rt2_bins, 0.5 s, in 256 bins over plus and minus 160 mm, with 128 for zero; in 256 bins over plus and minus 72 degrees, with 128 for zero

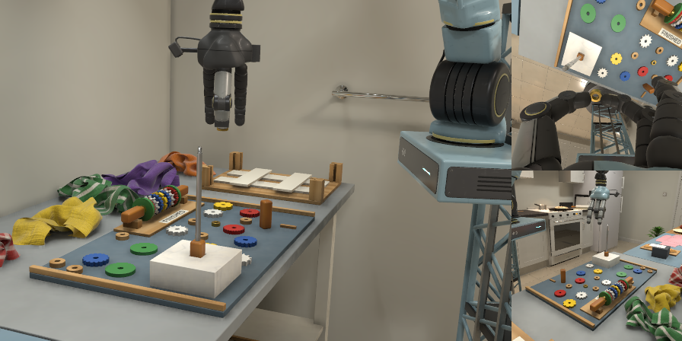R 574 172 1080, 0 -2 -100, 3 -100 2, 14, tips 0 -21 158, 30 101 173, 0 16 160, -30 100 174. Camera 495 1294 1243, 1 -98 -22, -100 -2 4

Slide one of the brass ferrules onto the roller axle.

0 142 175 123 129 128 106 255 128 128 128 128 128 128 128 128 128 128 128 128
